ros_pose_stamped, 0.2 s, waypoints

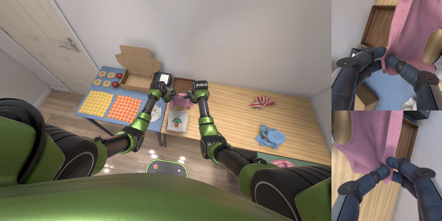R 655 -92 217, 59 20 -78, 74 25 62, 0, tips 0 -4 144, 12 7 148, -12 10 145. L 653 35 216, 67 -33 -67, -74 -24 -62, 0, tips 0 7 144, 12 -9 148, -12 -12 146. Base. Head 9 63. Camera 97 9 1023, 45 7 -89, 15 -99 0
right_pose: {position: {x: 0.6550, y: -0.0918, z: 0.2166}, orientation: {x: 0.550, y: 0.767, z: 0.269, w: 0.192}}
right_gripper: {position: 0.0000}
right_thumb: {thumb_x: 0.0000, thumb_y: -0.0036, thumb_z: 0.1443}
right_index: {index_x: 0.0115, index_y: 0.0073, index_z: 0.1479}
right_middle: {middle_x: -0.0115, middle_y: 0.0097, middle_z: 0.1446}
left_pose: {position: {x: 0.6534, y: 0.0350, z: 0.2160}, orientation: {x: -0.683, y: 0.606, z: -0.394, w: 0.108}}
left_gripper: {position: 0.0003}
left_thumb: {thumb_x: 0.0000, thumb_y: 0.0071, thumb_z: 0.1442}
left_index: {index_x: 0.0115, index_y: -0.0088, index_z: 0.1480}
left_middle: {middle_x: -0.0115, middle_y: -0.0119, middle_z: 0.1458}
base: {forward: 0.0000, left: 0.0000, turn_left: 0.000}
head: {pan: 0.152, tilt: 1.099}

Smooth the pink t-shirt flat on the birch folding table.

right_pose: {position: {x: 0.6540, y: -0.0921, z: 0.2093}, orientation: {x: 0.550, y: 0.767, z: 0.270, w: 0.192}}
right_thumb: {thumb_x: 0.0000, thumb_y: 0.0236, thumb_z: 0.1261}
right_index: {index_x: 0.0115, index_y: -0.0196, index_z: 0.1324}
right_middle: {middle_x: -0.0115, middle_y: -0.0087, middle_z: 0.1358}
left_pose: {position: {x: 0.6526, y: 0.0347, z: 0.2091}, orientation: {x: -0.683, y: 0.606, z: -0.394, w: 0.108}}
left_gripper: {position: 0.0000}
left_thumb: {thumb_x: 0.0000, thumb_y: -0.0213, thumb_z: 0.1261}
left_index: {index_x: 0.0115, index_y: 0.0181, index_z: 0.1328}
left_middle: {middle_x: -0.0115, middle_y: 0.0101, middle_z: 0.1347}
